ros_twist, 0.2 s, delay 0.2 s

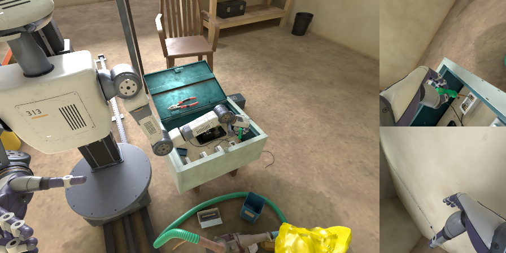R 498 53 903, 46 89 1, 80 -43 41, 96, tips 15 -12 123, 21 106 124, 4 106 125, -13 107 122, -28 104 102. L 134 743 394, -17 19 -97, -30 -94 -14, 9, tips 15 -33 124, 23 -54 124, 7 -60 126, -10 -43 56, -22 -41 51. Base. Camera 702 199 1200, -65 27 -71, 41 91 -2

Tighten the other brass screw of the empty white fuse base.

right_twist: {linear: {x: 0.000, y: 0.000, z: 0.000}, angular: {x: 0.00, y: 0.00, z: 0.00}}
right_gripper: {position: 0.096}
right_thumb: {thumb_x: 0.000, thumb_y: 0.000, thumb_z: 0.000}
right_index: {index_x: 0.000, index_y: 0.000, index_z: 0.000}
right_middle: {middle_x: 0.000, middle_y: 0.000, middle_z: 0.000}
right_ring: {ring_x: 0.000, ring_y: 0.000, ring_z: 0.000}
right_little: {little_x: 0.000, little_y: 0.000, little_z: 0.000}
left_twist: {linear: {x: -0.006, y: 0.000, z: 0.000}, angular: {x: 0.01, y: 0.02, z: -0.75}}
left_gripper: {position: 0.000}
left_thumb: {thumb_x: 0.000, thumb_y: 0.000, thumb_z: 0.000}
left_index: {index_x: 0.000, index_y: 0.000, index_z: 0.000}
left_middle: {middle_x: 0.000, middle_y: 0.000, middle_z: 0.000}
left_ring: {ring_x: 0.000, ring_y: 0.000, ring_z: 0.000}
left_little: {little_x: 0.000, little_y: 0.000, little_z: 0.000}
cmd_vel: {linear: {x: 0.000, y: 0.000}, angular: {z: 0.00}}
